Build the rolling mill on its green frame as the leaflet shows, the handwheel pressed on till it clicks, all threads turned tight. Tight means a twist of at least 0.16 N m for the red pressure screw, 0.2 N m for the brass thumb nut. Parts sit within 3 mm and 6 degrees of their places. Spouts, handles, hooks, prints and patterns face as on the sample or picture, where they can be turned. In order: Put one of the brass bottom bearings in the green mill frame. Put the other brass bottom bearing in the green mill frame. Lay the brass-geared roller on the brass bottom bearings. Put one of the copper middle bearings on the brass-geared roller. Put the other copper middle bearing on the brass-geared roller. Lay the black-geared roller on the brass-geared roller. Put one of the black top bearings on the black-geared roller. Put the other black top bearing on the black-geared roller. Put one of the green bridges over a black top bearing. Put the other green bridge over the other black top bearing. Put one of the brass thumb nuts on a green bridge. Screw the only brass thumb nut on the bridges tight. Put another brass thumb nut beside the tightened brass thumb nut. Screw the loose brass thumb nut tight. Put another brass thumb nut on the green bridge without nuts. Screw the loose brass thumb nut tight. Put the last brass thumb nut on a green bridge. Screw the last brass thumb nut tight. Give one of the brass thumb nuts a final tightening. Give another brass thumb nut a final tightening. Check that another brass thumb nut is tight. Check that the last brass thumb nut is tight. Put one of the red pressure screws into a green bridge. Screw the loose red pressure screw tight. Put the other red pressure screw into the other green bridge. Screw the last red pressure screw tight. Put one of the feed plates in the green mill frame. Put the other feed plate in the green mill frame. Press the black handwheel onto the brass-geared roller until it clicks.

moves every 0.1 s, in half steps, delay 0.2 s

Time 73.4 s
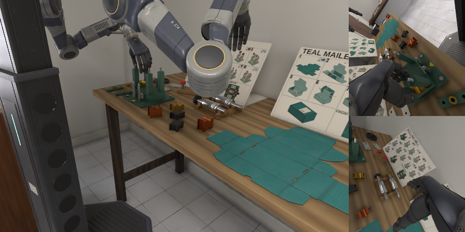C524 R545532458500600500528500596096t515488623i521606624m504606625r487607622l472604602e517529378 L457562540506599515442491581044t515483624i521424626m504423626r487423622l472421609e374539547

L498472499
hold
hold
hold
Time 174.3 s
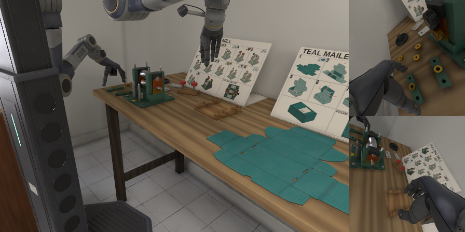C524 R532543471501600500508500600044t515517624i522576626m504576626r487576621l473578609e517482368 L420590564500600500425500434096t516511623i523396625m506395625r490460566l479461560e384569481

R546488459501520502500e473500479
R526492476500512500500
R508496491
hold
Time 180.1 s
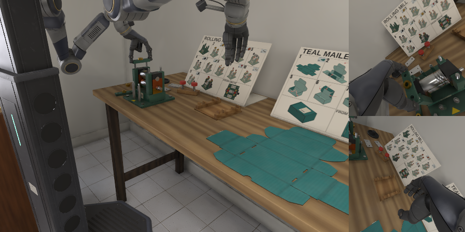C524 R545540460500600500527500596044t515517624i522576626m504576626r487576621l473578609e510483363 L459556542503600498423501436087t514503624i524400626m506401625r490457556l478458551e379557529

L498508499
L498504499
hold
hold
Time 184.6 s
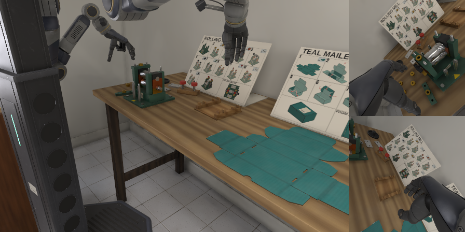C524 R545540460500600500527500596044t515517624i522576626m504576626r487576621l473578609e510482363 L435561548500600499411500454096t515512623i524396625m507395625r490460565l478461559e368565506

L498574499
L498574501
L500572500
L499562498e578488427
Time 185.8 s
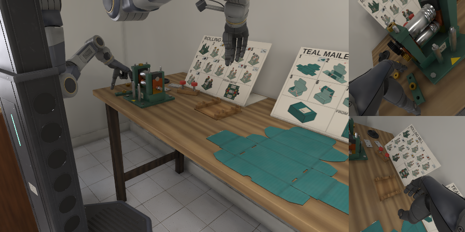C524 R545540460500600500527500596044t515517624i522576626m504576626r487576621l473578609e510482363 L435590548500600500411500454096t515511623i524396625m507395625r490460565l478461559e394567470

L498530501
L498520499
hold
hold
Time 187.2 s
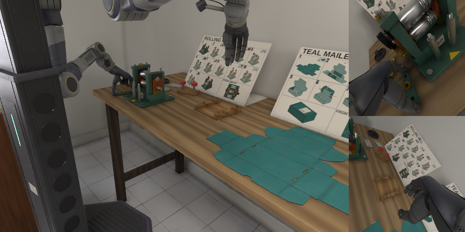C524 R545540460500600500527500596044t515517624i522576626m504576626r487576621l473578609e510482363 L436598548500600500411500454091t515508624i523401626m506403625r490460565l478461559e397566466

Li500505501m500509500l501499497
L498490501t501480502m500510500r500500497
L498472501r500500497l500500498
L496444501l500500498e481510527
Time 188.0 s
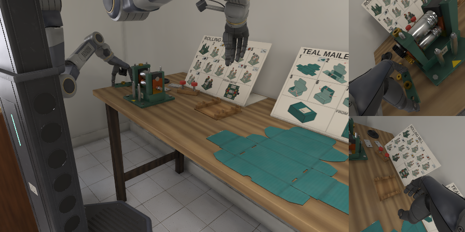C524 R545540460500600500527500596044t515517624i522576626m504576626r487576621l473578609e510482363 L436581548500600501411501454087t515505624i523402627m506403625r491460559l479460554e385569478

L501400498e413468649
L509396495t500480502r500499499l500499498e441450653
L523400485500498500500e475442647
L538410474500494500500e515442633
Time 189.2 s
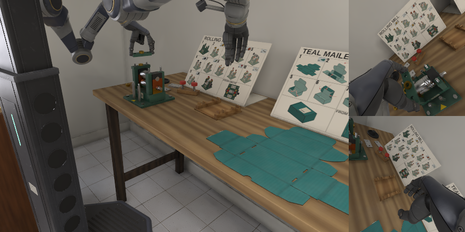C524 R545540460500600500527500596044t515517624i522576626m504576626r487576621l473578609e510482363 L468546527500600500419500441087t515505624i523402627m506403625r490457556l478458551e395546540

L540538472499494498500e522510483
L513534488
L499518496
hold
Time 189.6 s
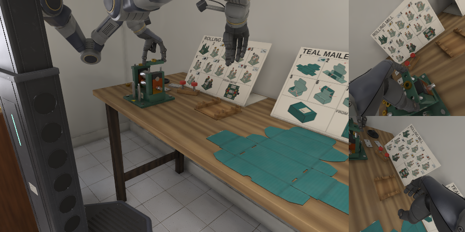C524 R545540460500600500527500596044t515517624i522576626m504576626r487576621l473578609e510482363 L478554520500600500422500437087t515505624i523402627m506403625r490457556l478458551e402548537

L498498501
hold
hold
L498496501496500495500
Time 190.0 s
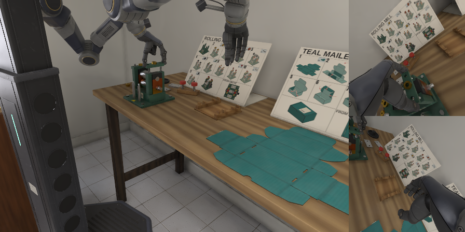C524 R545540460500600500527500596044t515517624i522576626m504576626r487576621l473578609e510482363 L478555520500600500422500437087t515505624i523402627m506403625r490457556l478458551e401548536

L498496501495498491500
L496498501495498491500
L498500501494500493500
L498504501
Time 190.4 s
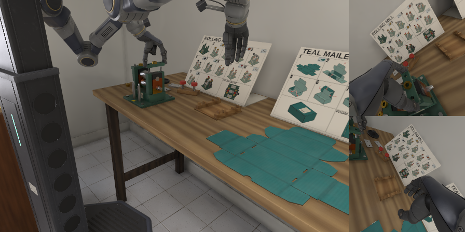C524 R545540460500600500527500596044t515517624i522576626m504576626r487576621l473578609e510482363 L478555520504600497423501436087t515505624i523402627m506403625r490457556l478458551e400549535

L498508501499500498500
L498510499
L496508499
hold
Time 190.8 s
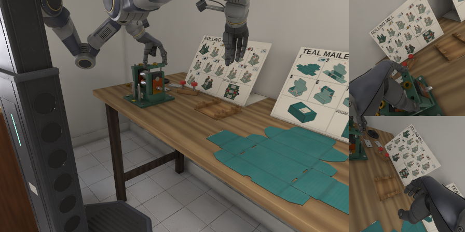C524 R545540460500600500527500596044t515517624i522576626m504576626r487576621l473578609e510482363 L478557520507600495423502436087t515505624i523402627m506403625r490457556l478458551e397552534

L498500501
hold
hold
L498500499498500499500
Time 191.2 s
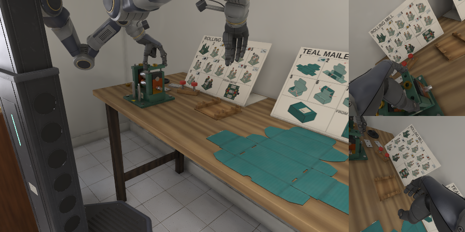C524 R545540460500600500527500596044t515517624i522576626m504576626r487576621l473578609e510482363 L478558520506600495423502436087t515505624i523402627m506403625r490457556l478458551e396552533

L498502501495498497500
L496508501
L496514501498500501500
L498516499
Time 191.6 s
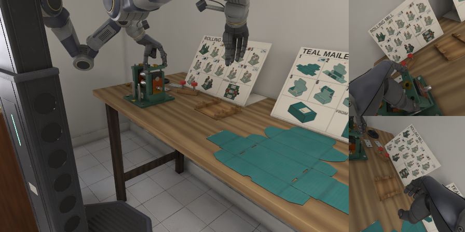C524 R545540460500600500527500596044t515517624i522576626m504576626r487576621l473578609e510482363 L478559520508599493423501436087t515505624i523402627m506403625r490457556l478458551e395553532

L498514499
hold
hold
hold
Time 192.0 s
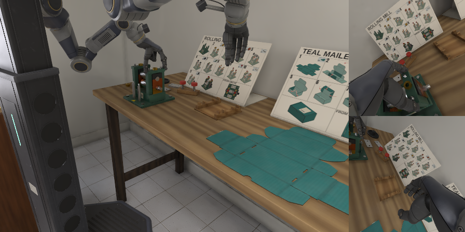C524 R545540460500600500527500596044t515517624i522576626m504576626r487576621l473578609e510482363 L478562520507599493423501436087t515505624i523402627m506403625r490457556l478458551e393555531

L498500499t500485502i500502501m500507501
Lt500495501i500501500m500502500
Lt500501500i500499500m500499500
Lt500502500i500499500m500498500
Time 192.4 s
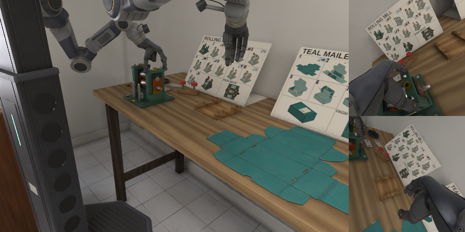C524 R545540460500600500527500596044t515517624i522576626m504576626r487576621l473578609e510482363 L478562520507599493423501436088t515505624i523401626m506402625r490457556l478458551e393555530

Lt500503500m500497500
Lt500503500m500497500
hold
hold
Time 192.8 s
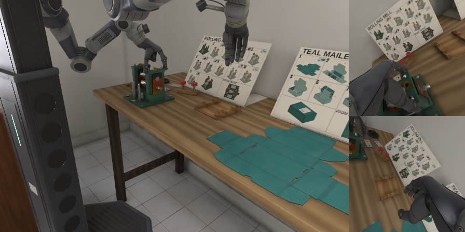C524 R545540460500600500527500596044t515517624i522576626m504576626r487576621l473578609e510482363 L478562520507599493423501436094t515509624i523400626m506399625r490457556l478458551e393555531

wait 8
Li500499499
hold
hold
hold
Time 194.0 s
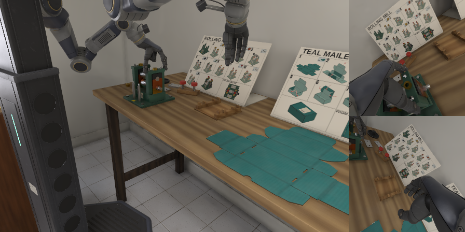C524 R545540460500600500527500596044t515517624i522576626m504576626r487576621l473578609e510482363 L478562520507599493423501436095t515510624i523401626m506398625r490457556l478458551e393555531

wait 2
Li500496498
Li500495498
hold
Li500495498
Li500496499
Li500498499
Lt500501500i501497499m500497500r500501502l500501501
Li501497499r500504504l501502505
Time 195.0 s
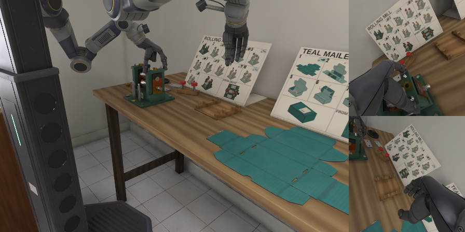C524 R545540460500600500527500596044t515517624i522576626m504576626r487576621l473578609e510482363 L478562520507599493423501436095t515510624i523400626m506398625r490457556l478458551e393555531

Lr500501505l500501504
Lr500501503l501502504
Li500499500r500499504l501501504
Li500499500l501501504
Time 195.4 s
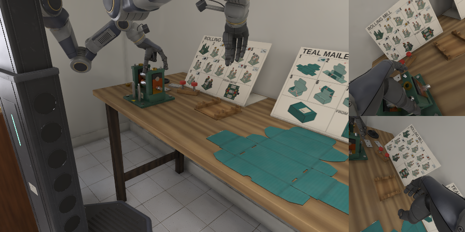C524 R545540460500600500527500596044t515517624i522576626m504576626r487576621l473578609e510482363 L478562520507599493423500436096t514511623i524397625m506395625r490459561l478460555e393555531

L498496501i500499500r500500503
L498480501
L498464499r500501502e519480522
L498456499e524474526
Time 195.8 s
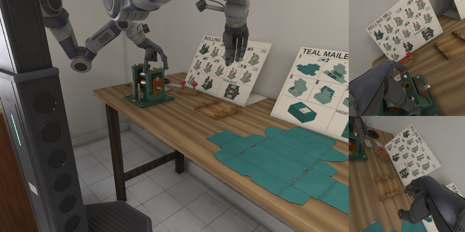C524 R545540460500600500527500596044t515517624i522576626m504576626r487576621l473578609e510482363 L478561520507599492423500436096t514511623i524396625m506395625r490459564l479461559e393555531

L498458499
L496474501
L498490501
hold
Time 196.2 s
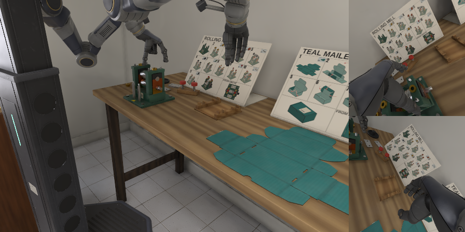C524 R545540460500600500527500596044t515517624i522576626m504576626r487576621l473578609e510482363 L478552520507599493423501436096t514511623i524396625m506395625r490460566l479461559e399549535

hold
L488500516500494500500t501497501i500503500m500504500
L479500535502488499500t501489501i500511500m500512500
L468500560502482501500t500489501m500512500
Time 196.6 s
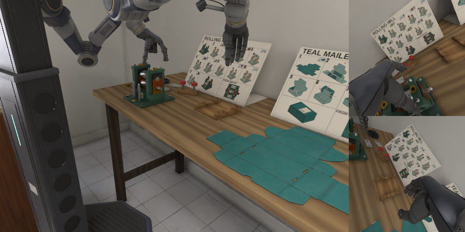C524 R545540460500600500527500596044t515517624i522576626m504576626r487576621l473578609e510482363 L478552521507599493424500435096t515510624i524398626m506396625r490460566l479461559e398549536

L459500579502476501500t500489500i500507499m500512500
L456500590503472503500t500491499i500509499m500512500e463500509
L455500593501470504500t500490500i500512500m500512500e466494512
L455498593501470504500t500489500i500512500m500512500
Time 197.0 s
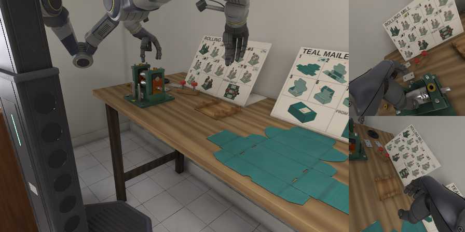C524 R545540460500600500527500596044t515517624i522576626m504576626r487576621l473578609e510482363 L470553538507600496437501423069t515495625i524411625m506412625r490460566l479461559e391550536

L454498591503470503500t500489500i500512500m500511500
L454500591503470503500t500490500i500505500m500505500
L455500593503470503500t500498500i500505500m500504500
L455502593501470504500t500497500e479486514
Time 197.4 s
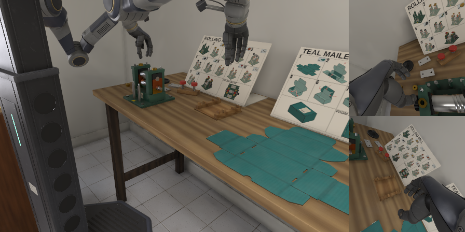C524 R545540460500600500527500596044t515517624i522576626m504576626r487576621l473578609e510483363 L461553558505600498456500410041t515482625i524425625m506426625r490460566l479461559e385550538

L454506591501470504500t500499500i500502500e481484514
L457520588503472503500t500492499i500504500m500504499r500500499l500499499e483494505
L459538581503474503500t500497500i500502500m500502500r499500500l500499500e484502496
L467560564501478504500t500499500i500499500m500499500r500500501l500500501
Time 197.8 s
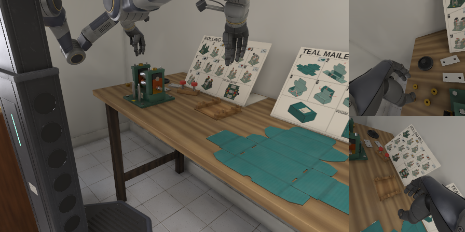C524 R545540460500600500527500596044t515517624i522576626m504576626r487576621l473578609e510483363 L452555579502600499477500403035t515479624i524428625m506429625r490460566l479461559e380547540

L476578547501484502500i500498500r500500501
L485588525i500499500m500499500
L493588511502496499500t500501500
L496580501e490524467
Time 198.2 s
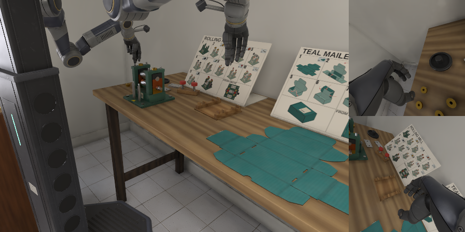C524 R545540460500600500527500596044t515517624i522576626m504576626r487576621l473578609e510483363 L446571590500600499489499401034t515478624i524428626m506428625r490460566l479461560e377552535

L498572499
L499560498
L499546498500500500500
L498524499
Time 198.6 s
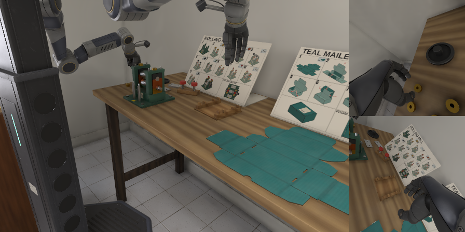C524 R545540460500600500527500596044t515517624i522576626m504576626r487576621l473578609e510483363 L446586590500600500490500401035t515478624i524428626m506428625r490460566l479461560e376556529

hold
hold
hold
hold
L500512500
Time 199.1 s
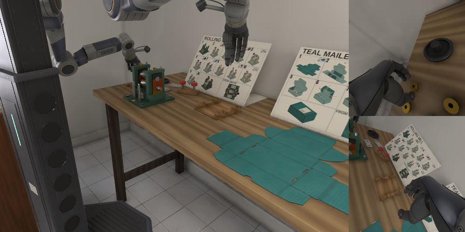C524 R545540460500600500527500596044t515517624i522576626m504576626r487576621l473578609e510483363 L446590590500600500490500401035t515478624i524428626m506428625r490460566l479461560e376558527

L502526499
L502532499
L500530500
L498518499
